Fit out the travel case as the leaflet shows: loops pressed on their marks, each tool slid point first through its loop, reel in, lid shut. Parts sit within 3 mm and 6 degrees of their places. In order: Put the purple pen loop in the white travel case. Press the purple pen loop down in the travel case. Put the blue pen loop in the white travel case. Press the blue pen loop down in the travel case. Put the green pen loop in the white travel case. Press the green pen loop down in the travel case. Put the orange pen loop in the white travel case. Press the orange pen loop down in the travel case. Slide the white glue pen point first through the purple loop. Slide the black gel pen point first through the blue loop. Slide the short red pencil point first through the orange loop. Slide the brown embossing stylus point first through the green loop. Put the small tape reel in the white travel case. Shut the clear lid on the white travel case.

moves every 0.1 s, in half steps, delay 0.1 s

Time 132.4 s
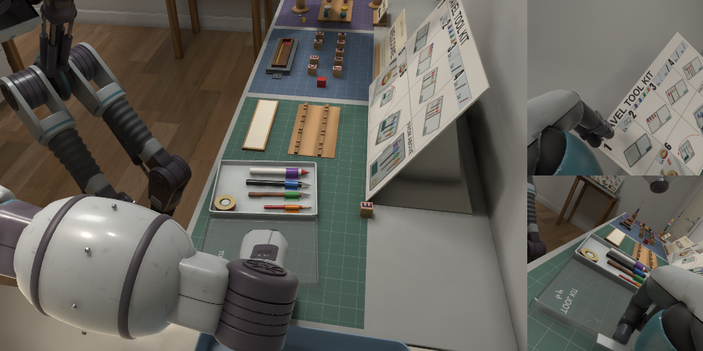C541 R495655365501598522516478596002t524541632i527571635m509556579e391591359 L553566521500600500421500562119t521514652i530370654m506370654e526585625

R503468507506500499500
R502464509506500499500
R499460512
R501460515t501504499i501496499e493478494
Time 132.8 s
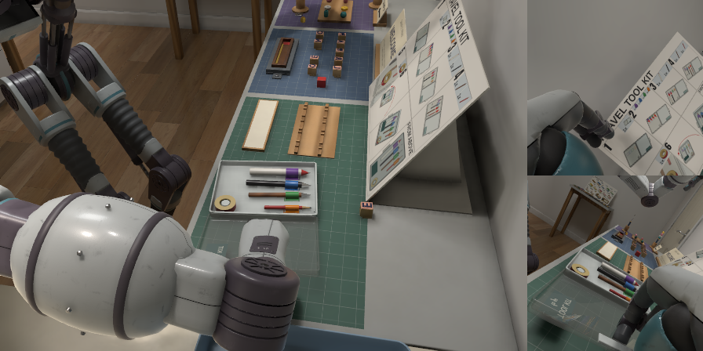C541 R495649366502596528516472595000t524542632i527569634m509556579e391591359 L553566521500600500421500561119t521514652i530370654m506370654e525585625

R501460515
R500462516498500500500t501504500
R501474513i501496499
R501488506
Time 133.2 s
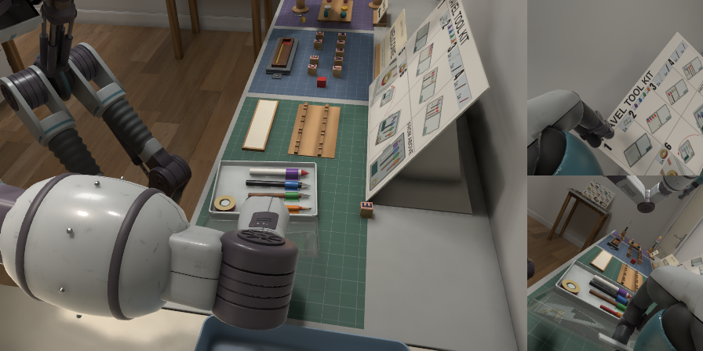C541 R495640369502596527516473595000t524544632i528569635m509556579e389587358 L553566521500600500421500561119t521514652i530370654m506370654e526585625

R502498500502500500500i501495497
hold
hold
R499490504498500500500t500502499i500497498
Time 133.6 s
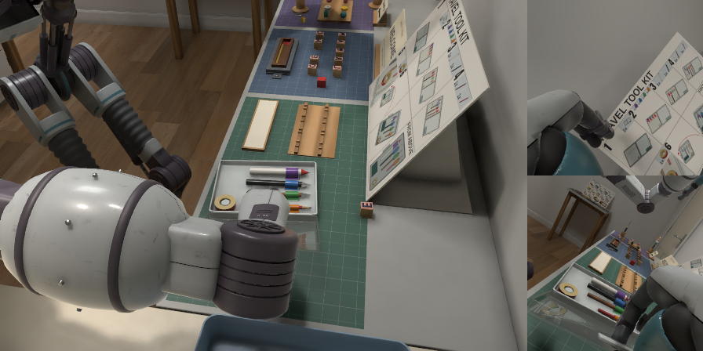C541 R495639370502596527516473595000t524544632i528569636m509556579e389586358 L553566521500600500421500561119t521514652i530370654m506370654e526585625

R500480510496500501500t500501500i500500501
R501474515494500501500t500499500i500501500
R502474517494500501500
R501470523494500501500t500498500i500501499
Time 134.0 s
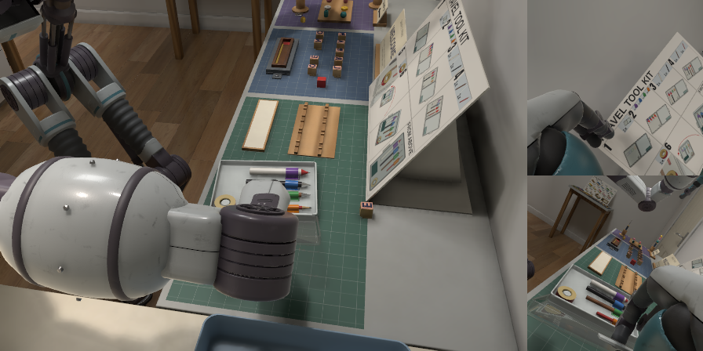C541 R495636372502597524516476596000t524544632i528571637m509556579e388585357 L553566521500600500421500561119t521514652i530370654m506370654e526585625

R501464529492500500500e491474496
R503454540484498500500t501495500i500504499e497460495
R503446550475496500500e501452496
R505450559473496502500t501496500i500503500e504452499
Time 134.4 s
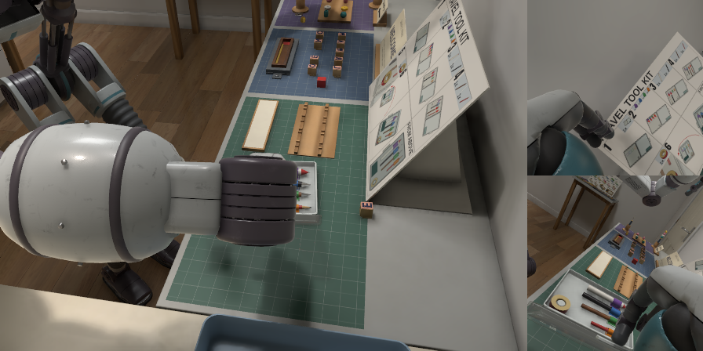C541 R496628378501599516516484597003t524540633i528572636m509556579e386579357 L553566521500600500421500561119t521514652i530370654m506370654e526585625

R506458563473498502500t500499500m500500501e510454500
R505468567470500503500e514456503
R505476569469500503500t500501500e519456506
R505480567471500501500t500501500e525456508 Le500500500
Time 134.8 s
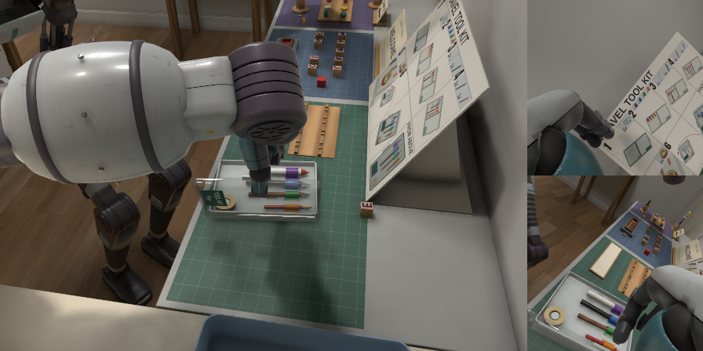C541 R497619390499600494515506599008t525537633i528575636m509556579e388569357 L553567521500600500421500562119t521514652i530370654m506370654e526586625

R503492566471500501500
R504498561473500502500
R508496555477498501500
R505504550481498502500
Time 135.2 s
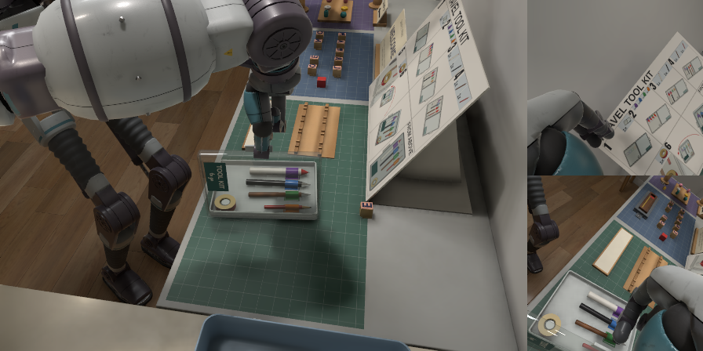C541 R498616403497596472514528595007t525538633i528575636m509556579e394560359 L553566521500600500421500561119t521514652i530370654m506370654e526586625

R501508548481500502500e536474514
R502510544485500501500e532478514
R503510540489500502500t499501500i499502500m500499505
R503514531494500501500t500502500m500498509
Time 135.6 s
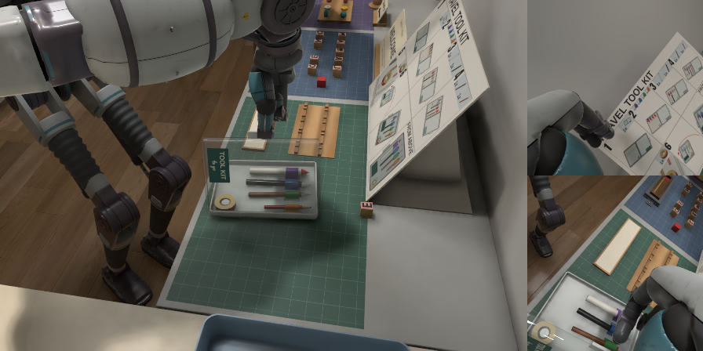C541 R499617413497591459514542590007t525538633i528575636m509556579e402555362 L553566521500600500421500561119t521514652i530370654m506370654e526586625

R502510525496500499500i499501500m500498509
R499506512498500500500m500500507
R499502504
hold
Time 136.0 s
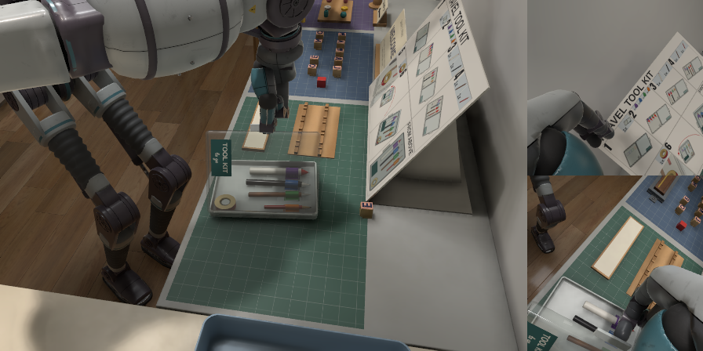C541 R499620418496589455514545588005t525539633i527577636m509554590e406555363 L553566521500600500421500561119t521514652i530370654m506370654e526586625

hold
R501506513498498501500t500498501i500502500m500500501
R502514525495496503500t500495501i499505500
R503526533493496503500t500491502i499508500
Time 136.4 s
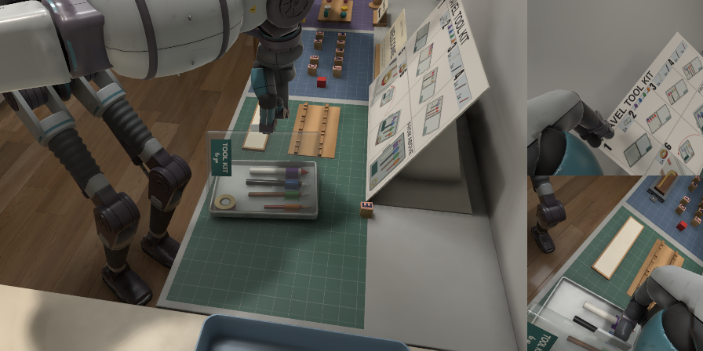C541 R499620419496589454513546588006t525539633i527577636m509554592e407555363 L553566521500600500421500562119t521514652i530370654m506370654e526586625

R502534535493496503500t499489501i498510499m500500501e530498513
R502542537493498503500t500491499i499509499
R503546540491498502500
R502552537491496502500i500502500
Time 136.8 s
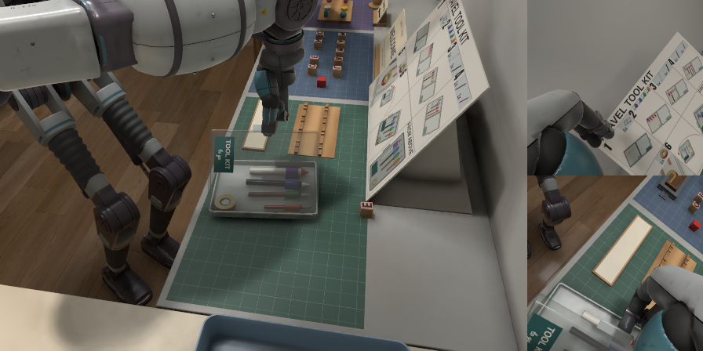C541 R500627426495586450510551586023t524528634i525589635m509554593e414555366 L553566521500600500421500561119t521514652i530370654m506370654e526585625

R503552533492496500500
R500552527494498501500
R499548522496498501500e527514515
R500542516496498501500
